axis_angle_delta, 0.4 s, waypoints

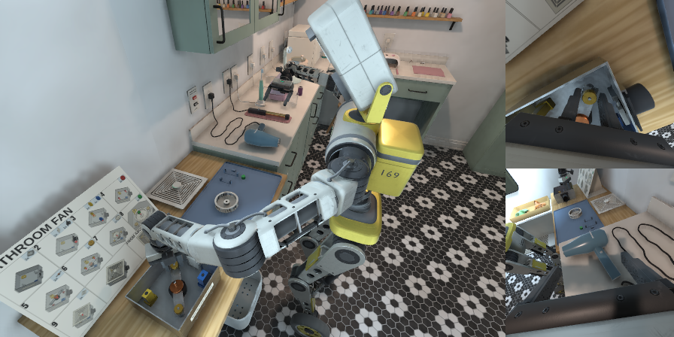R 442 -464 240, 14 81 -57, 98 -17 0, 110. L 480 430 50, 0 0 -100, -70 -71 0, 32. Base. Camera 101 685 773, 29 -71 -64, -93 -38 0

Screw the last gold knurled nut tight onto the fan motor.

right position: 0.0 0.0 0.0
left position: 0.0 0.0 0.1; rotation: 0.00 0.00 1.00 50.6
base: 0.0 0.0 0.0
